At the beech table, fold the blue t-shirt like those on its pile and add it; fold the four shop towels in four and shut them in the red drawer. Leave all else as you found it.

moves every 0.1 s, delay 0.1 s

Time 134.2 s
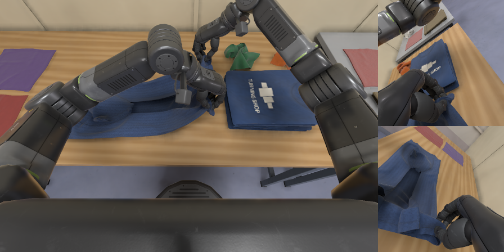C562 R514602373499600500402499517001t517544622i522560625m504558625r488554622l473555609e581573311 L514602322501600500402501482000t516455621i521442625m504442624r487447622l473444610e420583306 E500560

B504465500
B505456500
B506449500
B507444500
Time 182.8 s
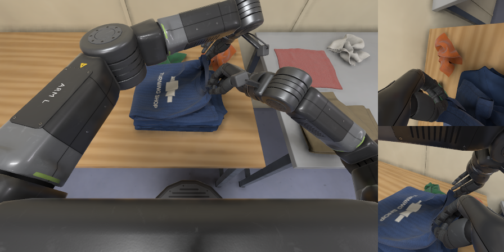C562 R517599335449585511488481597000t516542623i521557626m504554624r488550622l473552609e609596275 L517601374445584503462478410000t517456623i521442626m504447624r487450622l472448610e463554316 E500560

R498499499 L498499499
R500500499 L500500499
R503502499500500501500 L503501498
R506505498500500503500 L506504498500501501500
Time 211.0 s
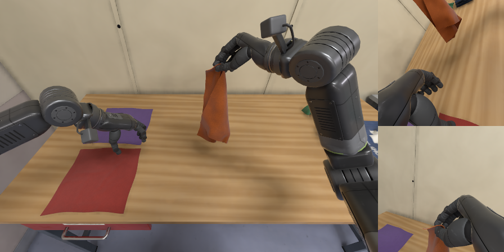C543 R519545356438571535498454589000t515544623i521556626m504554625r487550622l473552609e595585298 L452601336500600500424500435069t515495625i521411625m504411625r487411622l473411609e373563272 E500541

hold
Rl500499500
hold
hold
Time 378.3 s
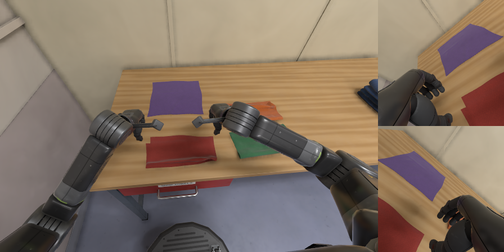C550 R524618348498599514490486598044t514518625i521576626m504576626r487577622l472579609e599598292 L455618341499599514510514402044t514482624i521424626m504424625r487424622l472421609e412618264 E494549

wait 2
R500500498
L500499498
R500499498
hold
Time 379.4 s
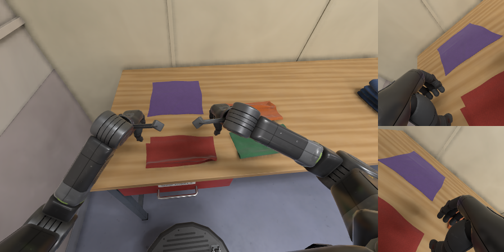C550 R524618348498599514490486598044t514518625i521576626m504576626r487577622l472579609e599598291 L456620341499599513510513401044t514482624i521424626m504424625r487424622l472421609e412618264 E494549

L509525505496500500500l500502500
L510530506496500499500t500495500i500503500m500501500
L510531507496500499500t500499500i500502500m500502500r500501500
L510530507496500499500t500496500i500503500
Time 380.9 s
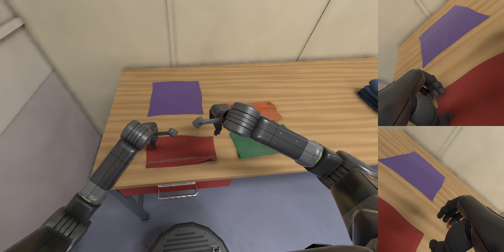C550 R524618348498599514490486598044t514518625i521576626m504576626r487577622l472579609e599598291 L463642346500600502510502401038t515480624i521427626m504426625r487426622l472424609e420622263 E494549

L500502500
L500502500
L500503500
L499503499t500499500
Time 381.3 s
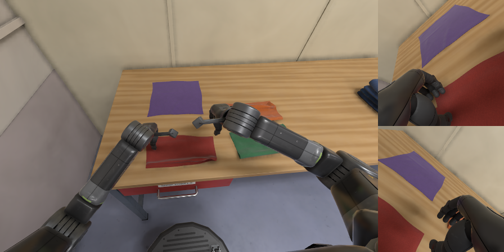C550 R524618348498599514490486598044t514518625i521576626m504576626r487577622l472579609e599598291 L463643346500600502510502401039t515481624i521427626m504426625r487426622l472424609e420623262 E494549

hold
L499502499
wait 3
Lt501497501i500501500m500502500r500502500l500502500
L499503499t501494499i500504499r500506500l500507500
L499503498t501486497i500508498m500504499r500506500
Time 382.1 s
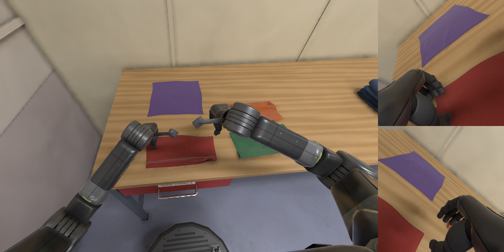C550 R524618348498599514490486598044t514518625i521576626m504576626r487577622l472579609e599598291 L463643346500600502510502401037t515480625i521428626m504427625r487428622l472425609e420623263 E494549

L499503497t502479494i500512497m500506498r500506500l501506500
L500502497
L500501497t501489497i500506499m500505499r500503500l500503500
L500500497i500504500m500504500r500503500l500503500
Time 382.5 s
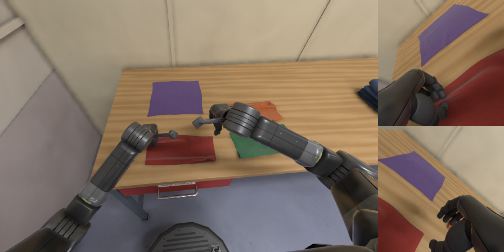C550 R524618348498599514490486598044t514518625i521576626m504576626r487577622l472579609e599598291 L463644345500600502510502401009t517460619i521440623m504433623r487434622l473432609e420623262 E494549

L500501497t500497500l500503500
L500502497t500497500i500504500m500504500r500504500l500504500
L500502496t500496500i500504499
Lt500496499i500504499m500504500r500504500l500503500
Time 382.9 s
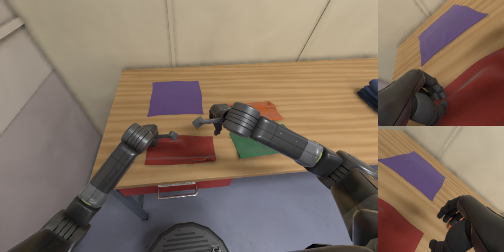C550 R524618348498599514490486598044t514518625i521576626m504576626r487577622l472579609e599598291 L463644345500600502510502401002t517457619i521443623m504437623r487438622l472436609e420623261 E494549

L499503496t500495499i499505499l500503500
L499503496m500504500r500503500
L499503496t500495499i499506499l500502500
L499503496t500494498i500507498m500503499r500502500l500502500
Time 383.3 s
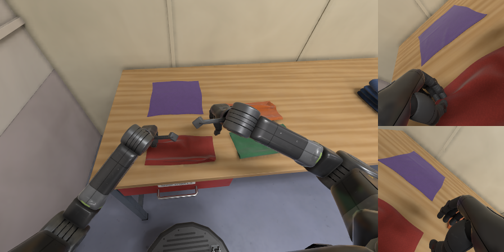C550 R524618348498599514490486598044t514518625i521576626m504576626r487577622l472579609e599598291 L464644344500600503510503401000t517456620i520442624m504440624r487442622l472440609e419623260 E494549

L499503496i500508498m500503499r500502500l500502500
L499503496t500493498r500502500l500502500
Lm500503500
L499503496t500492497i500509497r500502500l500502500
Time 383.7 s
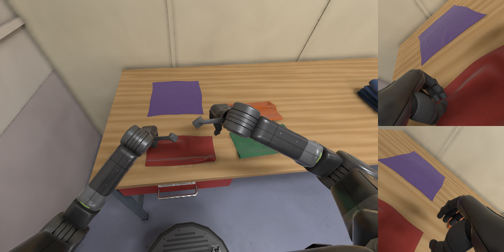C550 R524618348498599514490486598044t514518625i521576626m504576626r487577622l472579609e599598291 L464644343500600503510503401000t517456621i521442624m504442623r487444622l472442609e419624260 E494549

L500503496m500503500
L500503496t500492497i500510497
Lm500503499l500501500
Lt500491497i499510497r500501500
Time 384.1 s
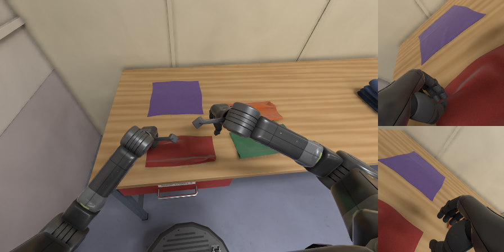C550 R524618348498599514490486598044t514518625i521576626m504576626r487577622l472579609e599598291 L464644342500600503510503401000t517456621i521443625m504443624r487446622l472444609e419624259 E494549

Lm500503499l500501500
L499502498t501490496r500502500
Li499511496m501504499l501501500
hold
L499503499l500501500
Lm500503499
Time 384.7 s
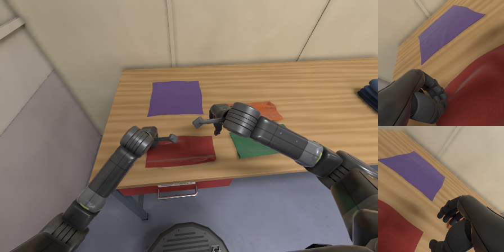C550 R524618348498599514490486598044t514518625i521576626m504576626r487577622l472579609e599598291 L464644342500600502510502401000t516456621i521443625m505444624r487448622l473445609e419624259 E494549

hold
Lt501489496
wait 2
Ll500501500
Li500512496r500501500
hold
L499502499m500504499
L499499499
L499494499
L499488498499500500500t500488495m500504498
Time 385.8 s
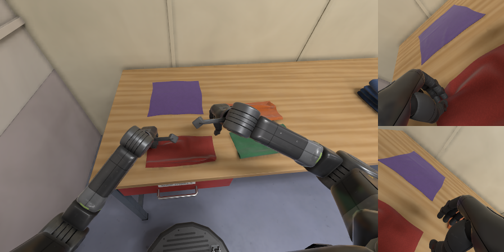C550 R524618348498599514490486598044t514518625i521576626m504576626r487577622l472579609e599598291 L464643342500600502510502401000t517456622i522443625m504444625r487449622l472447609e419624259 E494549

L499483497i498512496r500501500l501501500
L498481494499500500500
L498480490t501488495
L498481484i499512495
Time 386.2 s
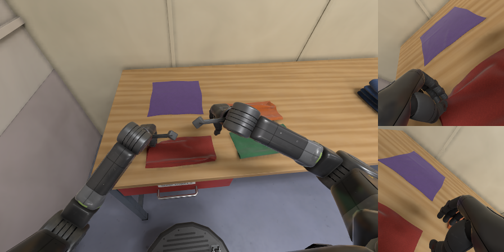C550 R524618348498599514490486598044t514518625i521576626m504576626r487577622l472579609e599598291 L463638340500600501510501401000t516456622i521444626m504445624r487449622l473447609e419623261 E494549

L499483479
L499488477
L500492477499499500500
L501495478498499500500
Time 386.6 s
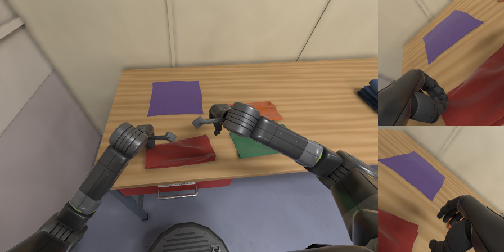C550 R524618348498599514490486598044t514518625i521576626m504576626r487577622l472579609e599598291 L463632333500600501510501401000t515456622i520443626m504445624r487450622l473448609e418623259 E494549

L501496477497500500500
L501497478497500500500
L501498480497500499500
L501499485
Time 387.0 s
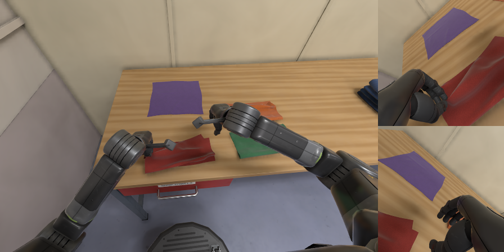C550 R524618348498599514490486598044t514518625i521576626m504576626r487577622l472579609e599598291 L463630324500600498511498401000t515456622i520443626m504445624r487450622l473448609e418625256 E494549

L500499491498500500500
L500499496
hold
hold
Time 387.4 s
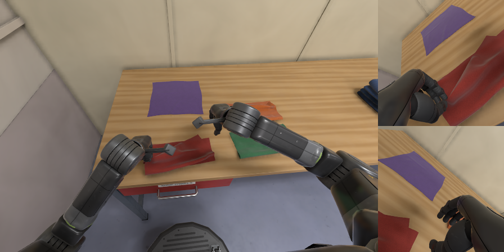C550 R524618348498599514490486598044t514518625i521576626m504576626r487577622l472579609e599598291 L464630320500600496511496401000t515456622i520443626m504445624r487450622l473448609e418625255 E494549

R498502500500499500500 L500500501500501500500
R496505500499498500500i500499500m500499500r500499500l500499500 L499501503501501500500
R493510500497496499500e498499502 L499503507501502500500
R490513500495494499500t501501500 L498504511502502500500
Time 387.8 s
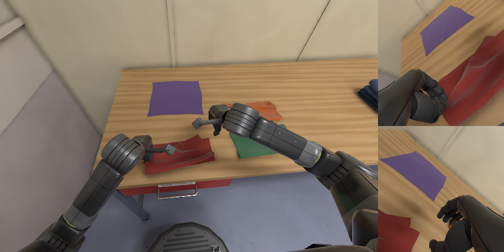C550 R523620348498599513488487598044t515518625i521576626m504576626r487577622l472578609e598598291 L464630320500600496510496401000t515456622i520443626m504445624r487450622l473448609e418625255 E494549

R487515501494492498500 L498505514502502500500
R486517501493491498500i500499500m500499500r500499500l500499500 L498505515502503500500
R486518501493492498500t500501500 L499505515503503500500
R486518501493492499500i500499500r500499500 L499505514503503500500e494497503
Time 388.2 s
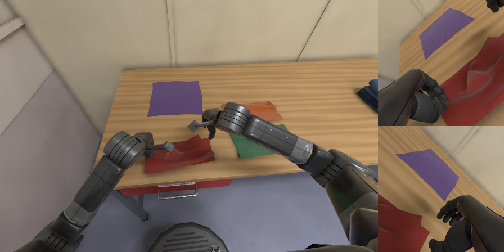C550 R518627348500600504477496597042t515518625i521575626m504575626r487576622l472578609e596599293 L463633326500600498506498400000t515456622i520443626m504445624r487450622l473448609e417625255 E494549

R486518500494492498500t500501500i500499500m500499500 L499505514503503500500
R486517501494491498500r500499500l500499500 L498505514502503499500
R487516501494492498500t500501500i500499500 L498505514502503499500
R488515500494493499500 L498504512502502500500
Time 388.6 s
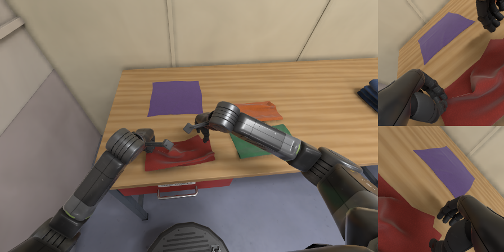C550 R513634348503600495466506594040t515519625i521574626m504574626r487575622l472577609e591600295 L463635332500600501502501400000t515456622i520443626m504445624r487450622l473448609e415623256 E494549

R491512499496495499500 L499503509502502500500
R494507500497496499500 L500502505
L500500502
hold
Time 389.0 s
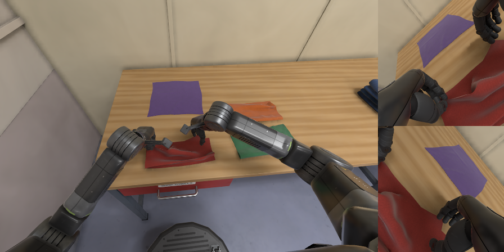C550 R510639348505599489459512591039t515519625i521574626m504574626r487574622l472576609e588600297 L463636336500600503500503400000t515456622i520443626m504445624r487450622l473448609e414623257 E494549

R500499499
hold
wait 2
R500502500
R500506500
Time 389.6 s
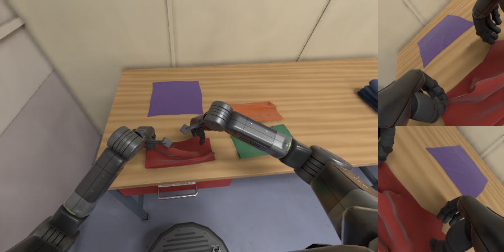C550 R510639348505599489459512591039t515519625i521574626m504574626r487574622l472576609e588600297 L463636336500600503500503400000t515456622i520443626m504445624r487450622l473448609e414623257 E494549

R501508500
R501507500
R501504499
hold
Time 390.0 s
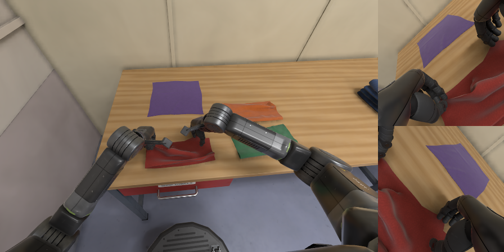C550 R510642349505599489459512591039t515519625i521574626m504574626r487574622l472576609e588601296 L463636336500600503500503400000t515456622i520443626m504445624r487450622l473448609e414623257 E494549

hold
hold
R500500500
hold
R500501499
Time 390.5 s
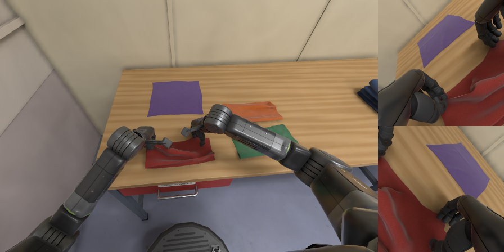C550 R510642349505599489459512591039t515519625i521574626m504574626r487574622l472576609e588602296 L463636336500600503500503400000t515456622i520443626m504445624r487450622l473448609e414623257 E494549

hold
R500501499
R500501499
R500501499
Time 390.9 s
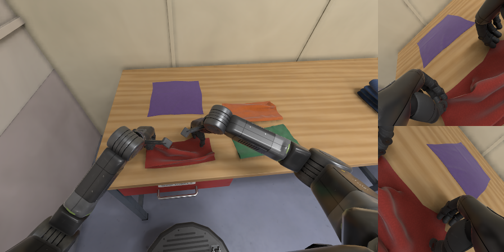C550 R510643348505599489459512591039t515519625i521574626m504574626r487574622l472576609e588602296 L463636336500600503500503400000t515456622i520443626m504445624r487450622l473448609e414623257 E494549

R500502499
hold
R501502500500501500500
R503501501500502500500
R505501503500503500500
R506501504500505500500i500501500
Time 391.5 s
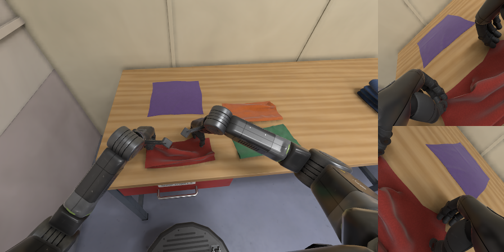C550 R510643349504599490460511591039t515519625i521573625m504573625r487574622l472576609e588602296 L463636336500600503500503400000t515456622i520443626m504445624r487450622l473448609e414623257 E494549

R507501505500506500500
R508501505500506500500
R508501505500506499500
R508501505500506499500i500502500m501501500
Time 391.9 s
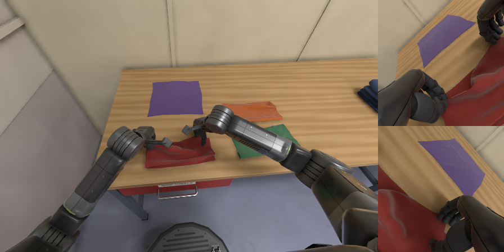C550 R512643351503599490467510594038t515520625i521573625m504573625r487574622l472576609e588602295 L463636336500600503500503400000t515456622i520443626m504445624r487450622l473448609e414623257 E494549

R507501505500506500500
R507501505500506500500
R507501504500506500500i499501500m500501500
R506502503500505500500
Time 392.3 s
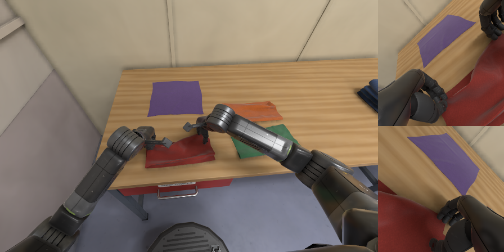C550 R515643353502600490473510596039t515520625i521573625m505573625r487574622l472576609e588603295 L463636336500600503500503400000t515456622i520443626m504445624r487450622l473448609e414623257 E494549

R505502503m499501500
hold
hold
Ri500502501
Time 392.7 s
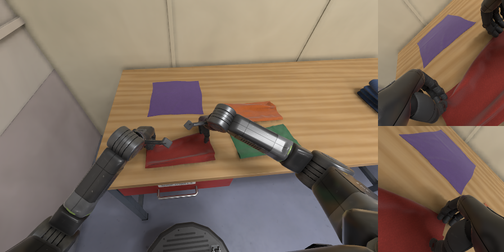C550 R516643354501600491478509597039t515520625i520573625m504573625r487574622l472576609e589603295 L463636336500600503500503400000t515456622i520443626m504445624r487450622l473448609e414623257 E494549

Rm500501501
Ri501502501
R501501499500501499500
R501502497505501500500
R501502495509501502500
R501502495507500502500
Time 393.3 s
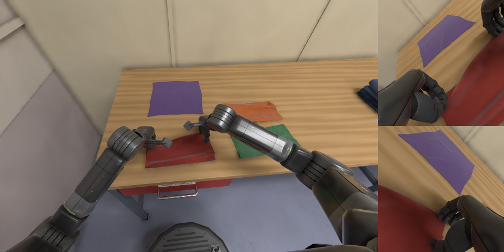C550 R517643354501600494479507598039t515520625i521573626m504574625r487574622l472576609e589603294 L463636336500600503500503400000t515456622i520443626m504445624r487450622l473448609e414623257 E494549

Ri500502500
R500502499
hold
Ri500499500
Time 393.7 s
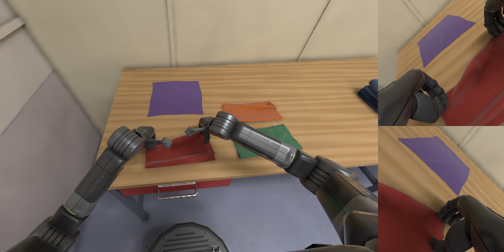C550 R517644353500600500479500598040t515520624i521575626m504574626r487574622l472576609e591604291 L463636336500600503500503400000t515456622i520443626m504445624r487450622l473448609e414623257 E494549

R500503499
Ri500498500
Rt500502500i500497500m500497500r500498500l500498500
Rt500507499i500495499m500498499r500494500l500494500
R501502498t501515497i500492498m500496499r500494500
R501502497t502521495i499490498m500495499r500495500l501495500
R501502497t502518495i499492498m500495499r500497500l501497500
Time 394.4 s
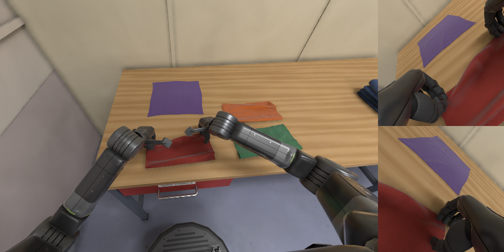C550 R517644353500600499479500598030t515525624i521569625m504572625r487570622l472572609e591604291 L463636336500600503500503400000t515456622i520443626m504445624r487450622l473448609e414623257 E494549

Rt501511497i500493499m500495499r500497500l500496500
R501501497t500506499i500495499m500496500r500496500l500496500
R501501496i500495500m500496500r500496500l500496500
R500502496t500503499i500495499m500496500r500496500l500497500
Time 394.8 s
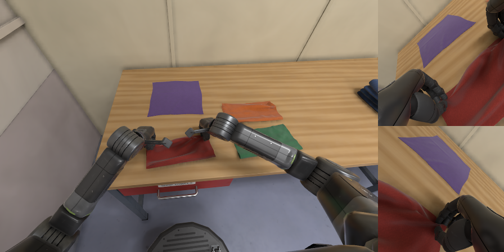C550 R517644352500600500479500598006t517543619i521561623m504565623r487565622l472567609e592605291 L463636336500600503500503400000t515456622i520443626m504445624r487450622l473448609e414623257 E494549

R500502497t500504499i500495499m500496500r500496500l500496500
R500502497t500505499i500495499m500496500
R501503496r500498500
R501503496t500507498i500494499m500496500r500498500l500498500
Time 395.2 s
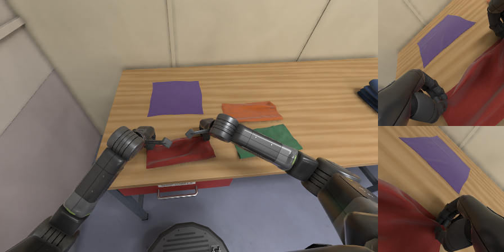C550 R517644352500600500479500598003t516543620i521559624m504563624r487561622l472562609e592605290 L463636336500600503500503400000t515456622i520443626m504445624r487450622l473448609e414623257 E494549

R501503496m500496499r500498500l500498500
R501503496t501508497i500493498m500495499r500498500l500498500
R501503496r500498500l500498500
R501503496
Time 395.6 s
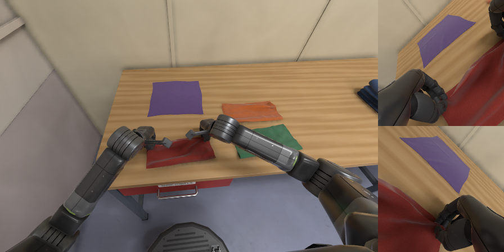C550 R517644351499600500479499598002t516543621i521558624m504562624r487558622l472560609e592605290 L463636336500600503500503400000t515456622i520443626m504445624r487450622l473448609e414623257 E494549

R501502496m500495499
R501502496t500509497i499493498r500499500l500499500
R501503496
Rr500499500l500499500
